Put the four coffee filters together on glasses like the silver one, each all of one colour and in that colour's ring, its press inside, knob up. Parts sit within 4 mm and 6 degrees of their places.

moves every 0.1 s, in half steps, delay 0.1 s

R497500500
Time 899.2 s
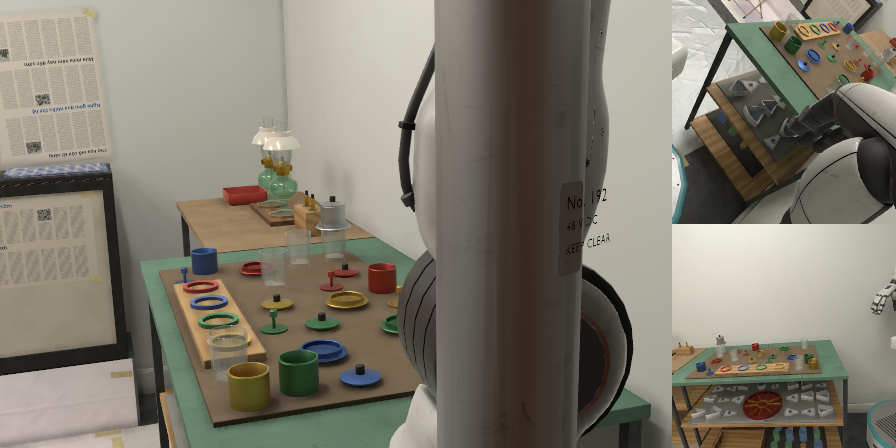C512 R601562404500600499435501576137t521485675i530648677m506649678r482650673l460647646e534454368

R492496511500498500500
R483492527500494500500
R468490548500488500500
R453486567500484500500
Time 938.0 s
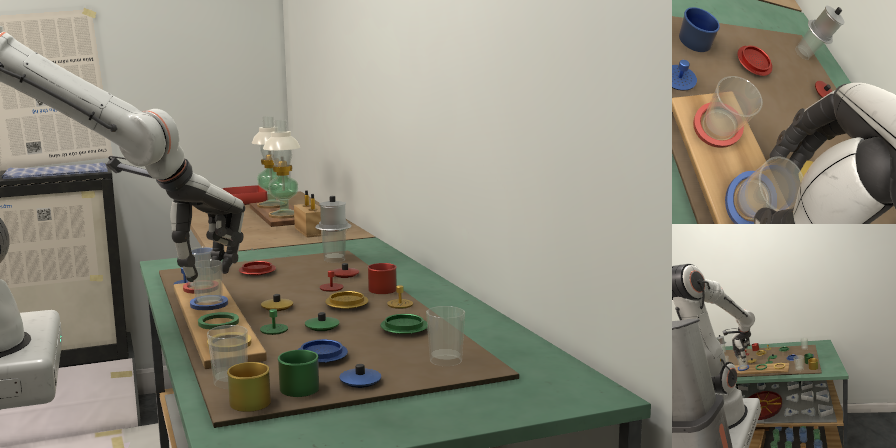C512 R435597617501600499559500581052t522529677i534601678m509602679r486560580l469560572e324488572

R497498500t500498500i500502500m500502500
R497482500500502500500t500498500i500503500m500502500
R497464500t500495500i500506500m500507500r500499502l500499502
R502452497t500491500i500510500m500511500r500496504l500500504
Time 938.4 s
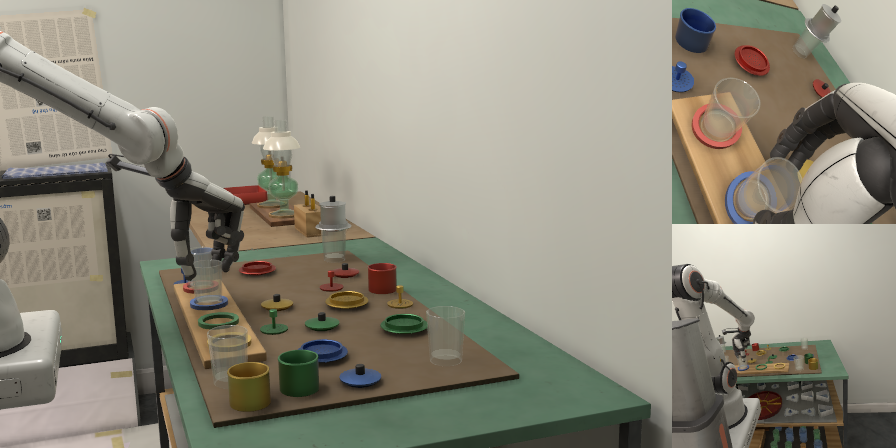C512 R434594617501600499561500579057t522526677i534604678m509605679r486560580l469560573e322489571

R513450492500502500500t500493500m500509499r500498508l500498505
R535458478500506500500i500505500m500504499r500499506l501497508
R555468463499512502500r500500504
R572478451499514502500r500500503l501498504
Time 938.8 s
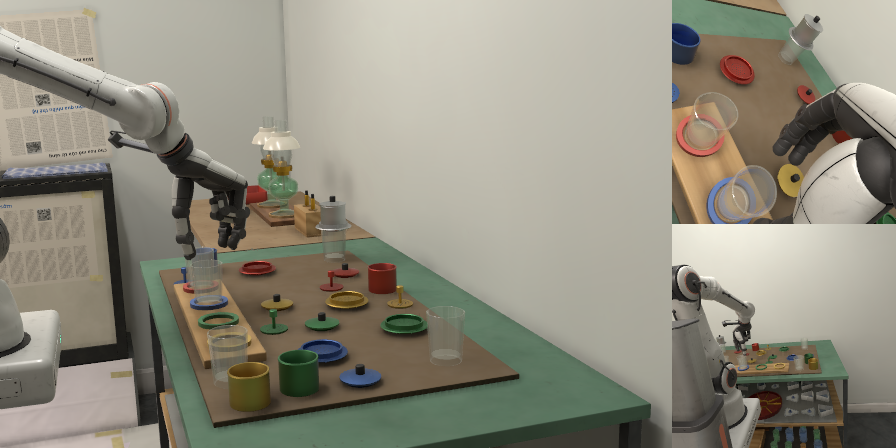C512 R440584613501600499564500577074t522519677i534613678m509614678r486557588l469556580e324488573

R579486448500516500500r500500503l501500502
R584494444498518499500r500500503l501500502
R584498444498516499500r500500503
R581500445500516497500r500500503
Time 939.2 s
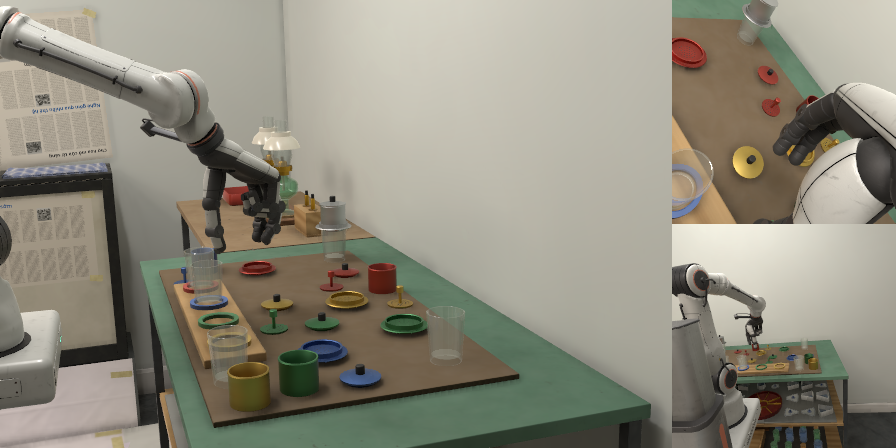C512 R456581603500600499572501570075t522518677i534614678m509614678r486557591l470556583e334487575

R581504445500518497500
R584506444500518497500
R584508444500516497500
R583508446497516498500
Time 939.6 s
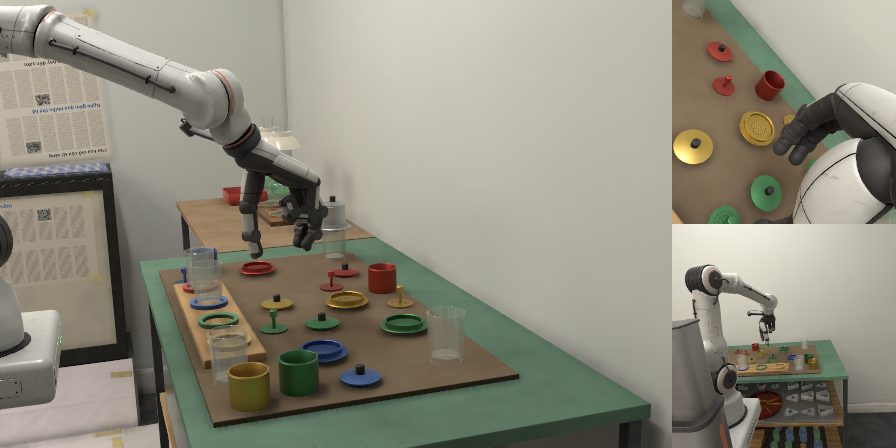C512 R477581589499600500581501559075t522518677i534614678m509614678r486557594l470556584e354488573

R583510446497518498500
R583510446498518496500
R584512444500516497500
R583514446500516497500
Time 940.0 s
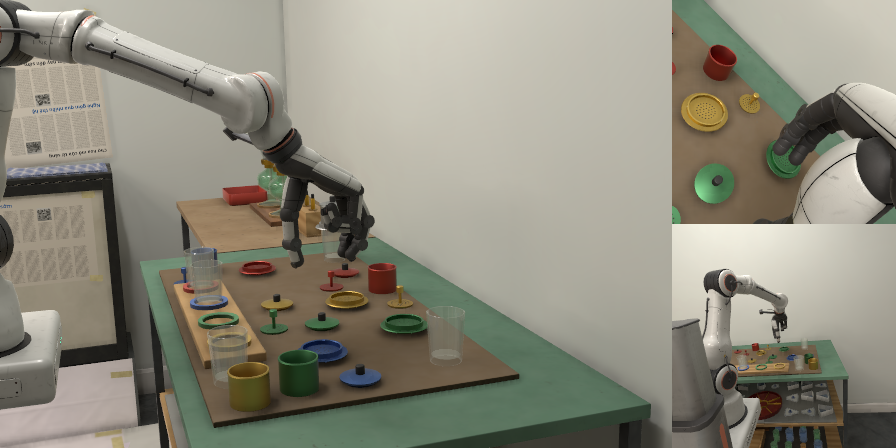C512 R496583576499600499588502548075t522518677i534614678m509614678r486557594l470556584e370492570

R581514445498518496500
R583514446498518496500
R583516446498516496500
R583518446498516496500
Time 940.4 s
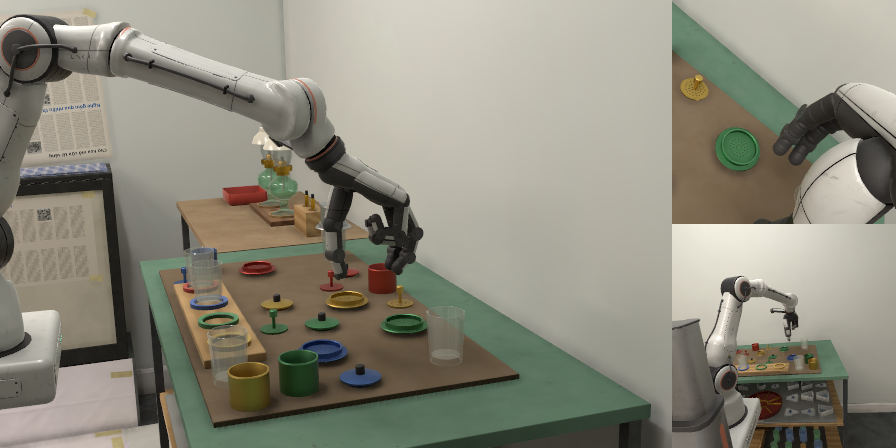C512 R512585565498600499592502538075t522518677i534614678m509614678r486557594l470556584e382498566

R581518447498518496500
R576518451500516497500
R567520457501514496500
R550518467499512494500
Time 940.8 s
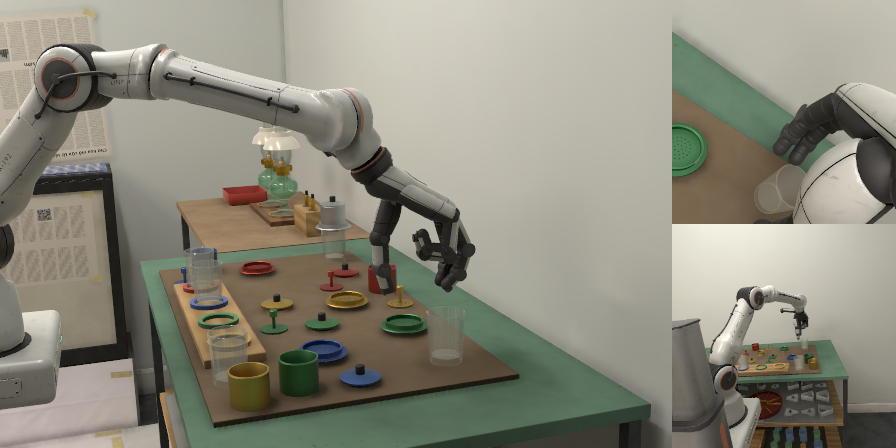C512 R532590551498600500597502526075t522518677i534614678m509614678r486557594l470556584e401513560

R531516480498508496500
R516508492
hold
hold
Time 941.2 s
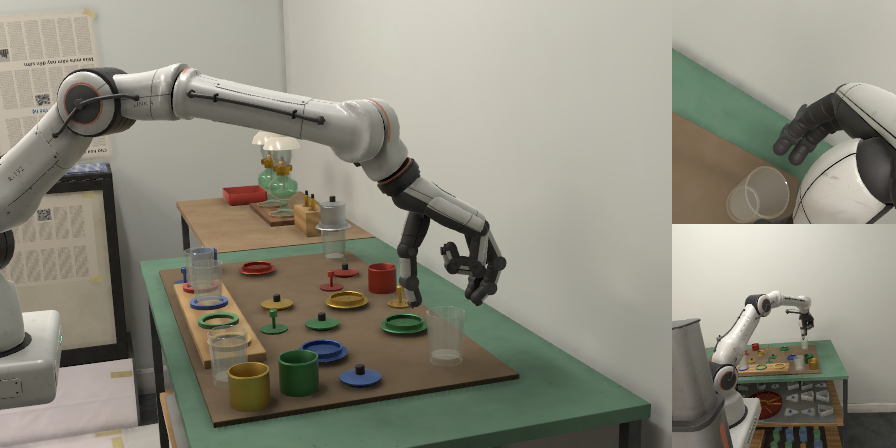C512 R539592547499600500598501521075t522518677i534614678m509614678r486557594l470556584e405517559

hold
R493524503t500505500i500495500m500495500
R490546503500500497500
R493544503t500505500i500495500m500495500
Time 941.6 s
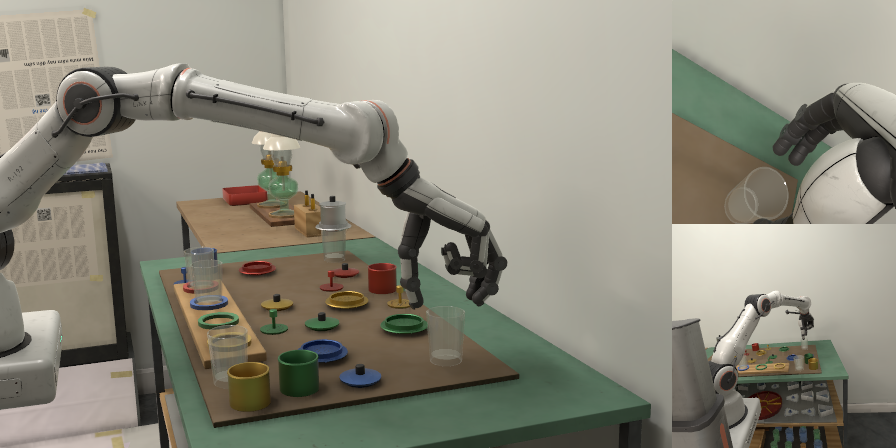C512 R538594547500600499598501521073t522519677i534613678m509613678r486557594l470556584e404517559

R496526502t500504500i500494500m500495500
R496512502t499504500i500494500m500495500
R496508502t499504500i500494500m500495500
Rt500504500i500494500m500495500
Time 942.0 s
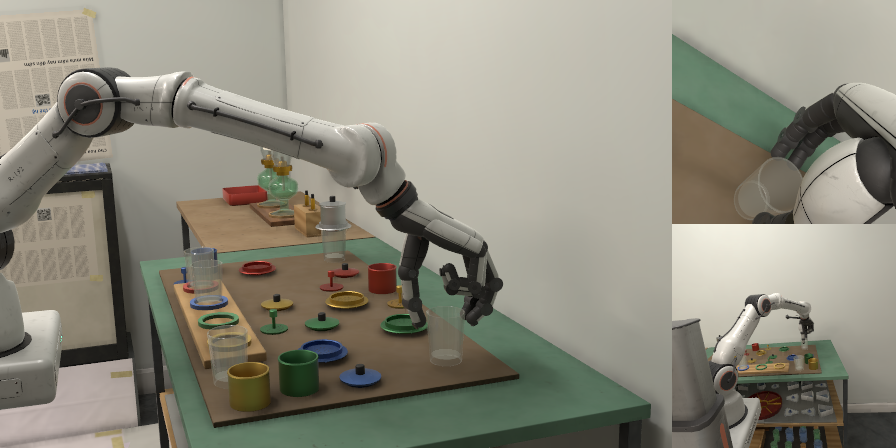C512 R538601547500600499598500521057t521526677i534604678m509605678r486557594l470556584e405517559

Rt500505500i500494500m500495500
Rt500500499i499500500m500495500
R494500501t500502499i499498499m500499500
Rt501507499i499496499m500499499r500500499l500500499
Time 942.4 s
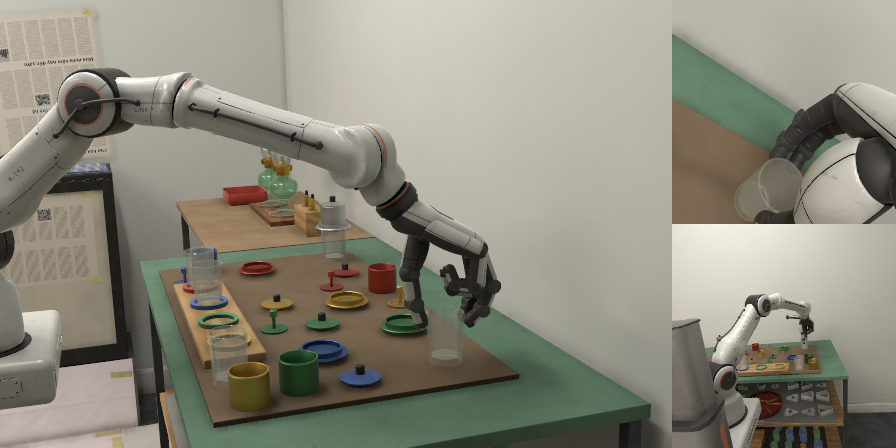C512 R538601547500600499598500521053t521526677i534601678m509600678r486557594l470556584e405517559

Rt501511499i500494499m500498499r500500496l500500496
Rt501512499i500494499m500496499l501501496
Rr500500496l501501496
Ri499493499r500500496l501501497
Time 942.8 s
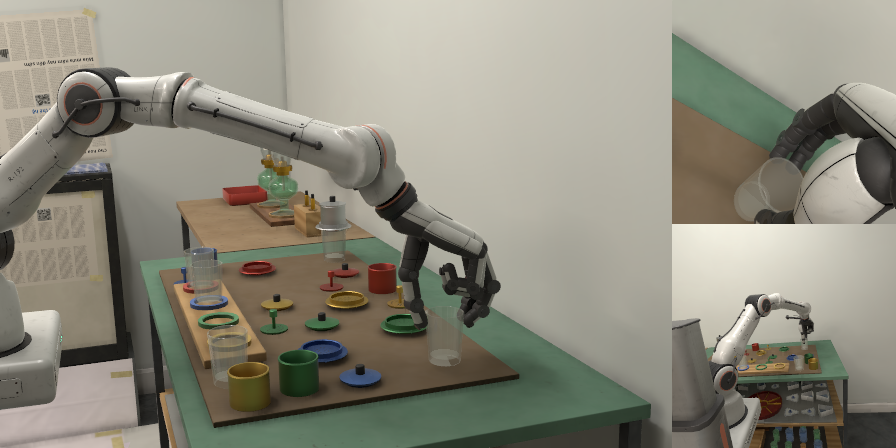C512 R538601547500600499598500521051t521528677i534600678m509601678r486557590l470556580e405517559

Rr500500496l501501497
R496498502r500501496l500501497
Rr500501496l500501497
hold
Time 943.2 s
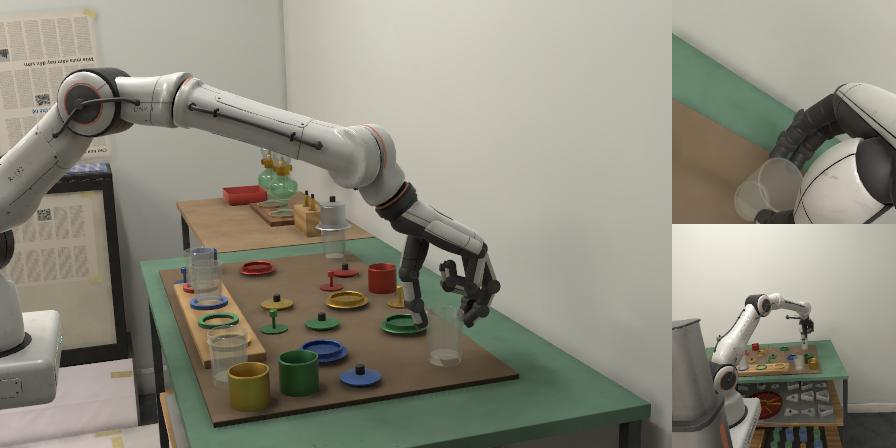C512 R538601547500600499598500521051t521528677i534600678m509601678r486558585l470558576e405517559

R496498502r499501496l500501497
hold
hold
R492484501r500502499l500501499
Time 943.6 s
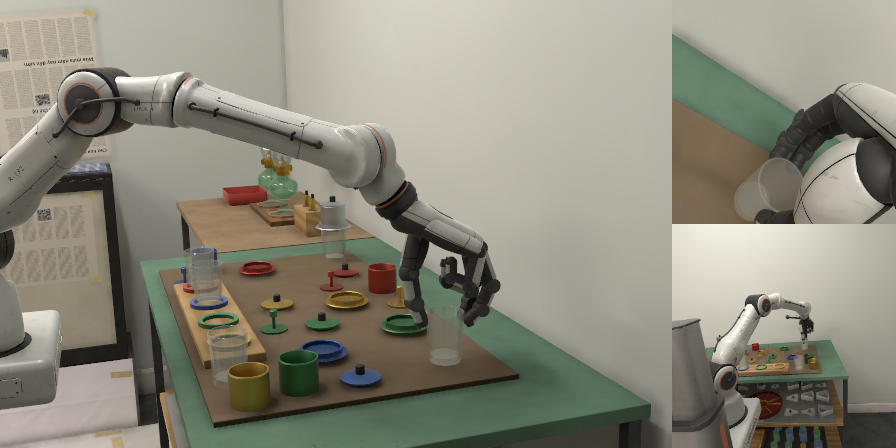C512 R538601547500600499598500521051t521528677i534600678m509601678r486558581l469559573e405517559

R485470504
R464462506
R440466512500502500500r499502499
R418472515500504500500
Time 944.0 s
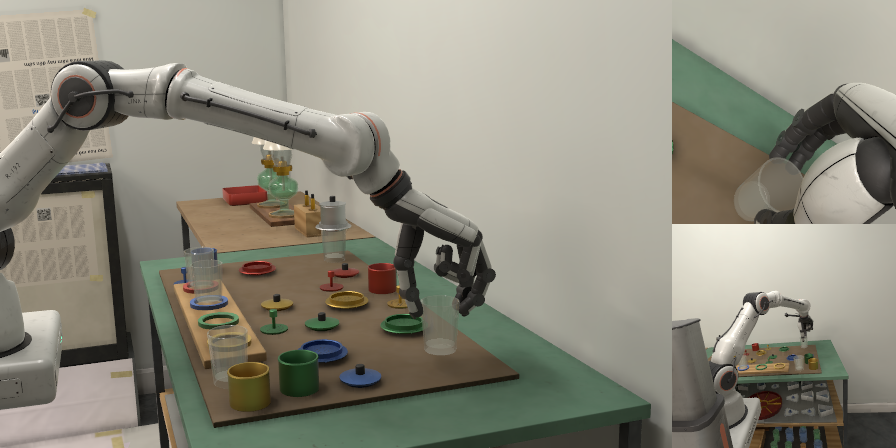C512 R533595548501600499598499520051t521528677i534600678m509601678r486560580l469560572e397509561

R404478518500504500500
R398484519499504502500
R397490517499504502500
R397494517500504503500
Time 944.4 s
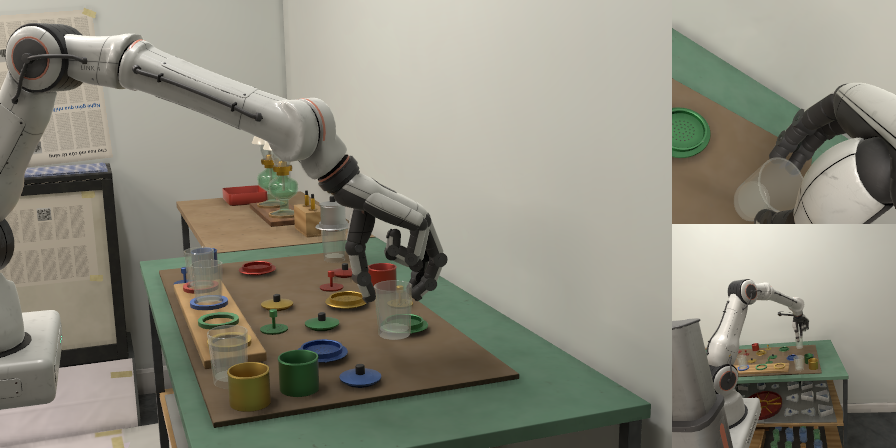C512 R513590551502600498599498517051t521528677i534600678m509601678r485561579l469560572e378496565

R397496517500504503500
R398496519500504503500
R397498517500504503500
R397500517500504503500
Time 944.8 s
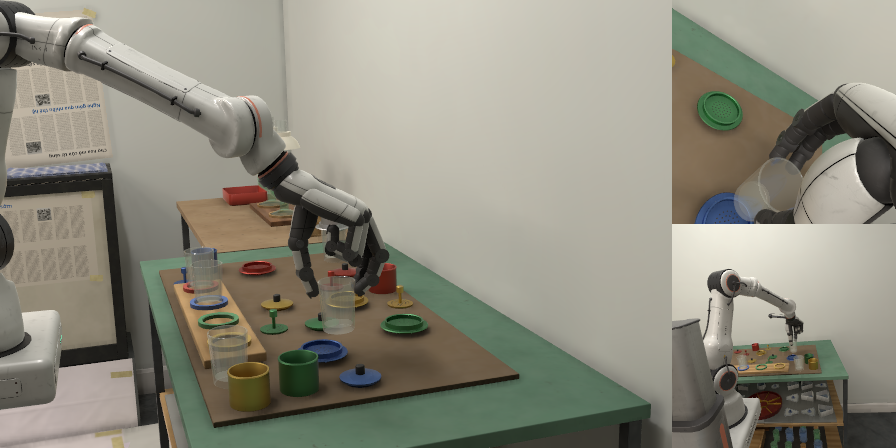C512 R491589555503600498599497513051t521528677i534600678m509601678r485561579l469560572e358489570

R397504517499504504500
R398504519499504504500
R400506517500504503500
R405508516
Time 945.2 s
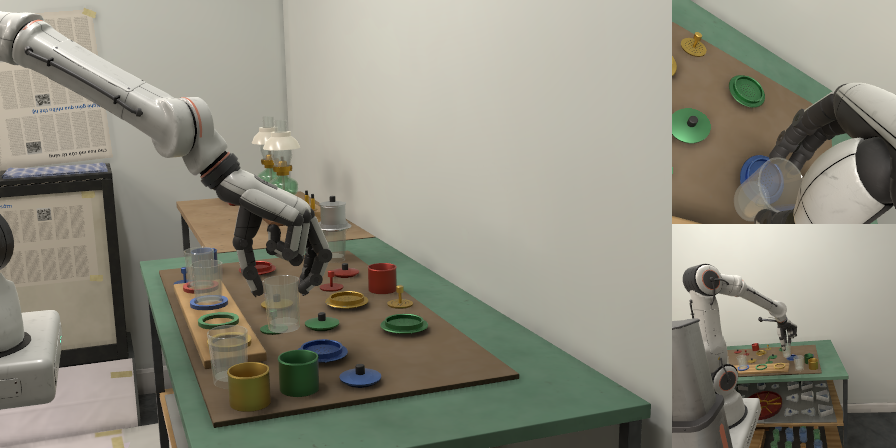C512 R469589559503600498600498509051t521528677i534600678m509601678r485561579l469560572e337487575

R415510516502502504500
R436512511
R457512506499502504500
R478508504
